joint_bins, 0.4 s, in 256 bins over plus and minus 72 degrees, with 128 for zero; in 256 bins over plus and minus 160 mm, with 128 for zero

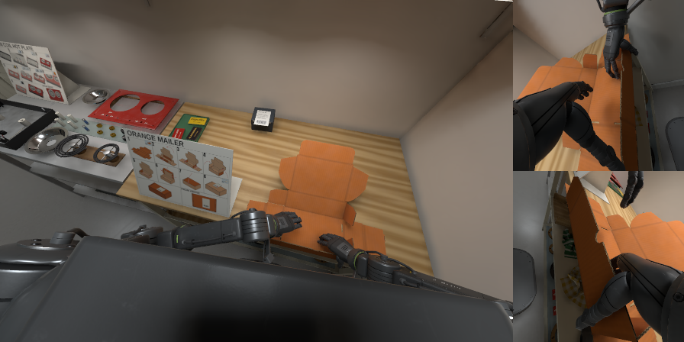R joints -2 74 -67 122 -10 -25 56, 233 -244 877, -4 -3 -100, 77 64 -5, 81, tips 12 -11 103, 17 88 105, 3 89 105, -11 90 102, -24 88 86. L joints 13 24 -70 124 10 -70 17, 260 -58 959, 0 1 -100, -51 86 1, 81, tips 12 27 94, 18 -106 93, 3 -106 95, -11 -106 92, -25 -101 75. Torso joints 910. Base. Head 8 58. Camera 115 8 1566, 53 8 -85, 14 -99 0

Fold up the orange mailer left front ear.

128 128 128 128 128 128 128 255 128 128 127 128 128 128 128 128 128 128 128 128 128 128 128 108 156 124 139 113 147 132 255 129 128 128 128 128 128 128 128 128 128 127 127 128 128 128 128 128 128 128 128 128
